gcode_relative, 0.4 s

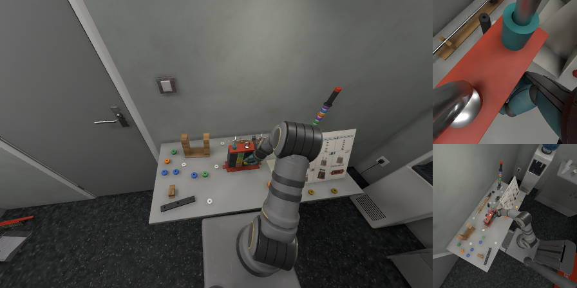R 471 -82 94, 26 64 -72, 3 -75 -66, 14, tips 13 24 105, 18 50 106, 3 51 105. Base. Camera 17 149 791, 66 -8 -75, -12 -99 0

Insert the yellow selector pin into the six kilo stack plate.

G91 G1 X-0.5 Y-0.4 Z0.9 A0.0 B0.0 C0.0 S19.9
M100 (thumb) -1.3 -10.0 1.4
M100 (index) -0.2 7.8 1.0
M100 (middle) -0.1 4.2 0.6
